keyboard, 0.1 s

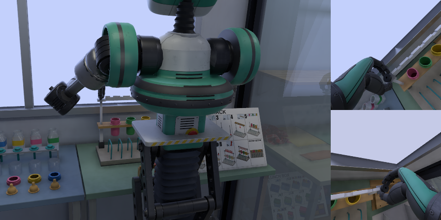R -5 430 1600, 1 100 0, 29 -1 96, 25, tips 15 27 124, 24 66 125, 6 68 126, -10 41 59, -22 40 53. L -288 432 1502, 1 100 0, 13 -1 -99, 25, tips 16 -26 124, 25 -66 126, 6 -66 125, -9 -40 60, -21 -40 54. Base. Camera 724, 2 31 95, 100 -6 0

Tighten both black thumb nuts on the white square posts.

R> q10 z8 thumb 0 -3 0 index 0 5 0 middle 0 3 0 ring 0 -1 1 little 0 -1 1 L> q10 z8 thumb 0 4 0 index 0 -4 0 middle 0 -4 0 ring 0 0 1
